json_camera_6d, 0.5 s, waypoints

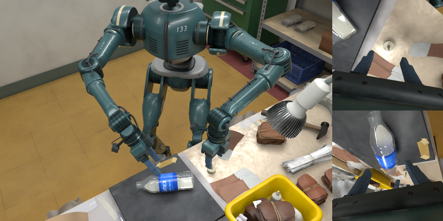R -34 193 1064, 57 75 34, -5 -38 93, 80. L 178 181 1114, 4 73 68, 66 -53 53, 62. Camera 1733, -5 -73 -68
{"right": {"position": [-0.034, 0.193, 1.064], "rotation": [-0.820, 0.545, 0.173, -0.054, -0.375, 0.925], "gripper": 0.080}, "left": {"position": [0.178, 0.181, 1.114], "rotation": [-0.747, -0.430, 0.507, 0.663, -0.532, 0.527], "gripper": 0.062}}

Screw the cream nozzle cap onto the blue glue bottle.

{"right": {"position": [0.005, 0.259, 1.091], "rotation": [-0.822, 0.540, 0.178, -0.046, -0.376, 0.926], "gripper": 0.074}, "left": {"position": [0.176, 0.225, 1.164], "rotation": [-0.747, -0.427, 0.509, 0.663, -0.527, 0.532], "gripper": 0.054}}
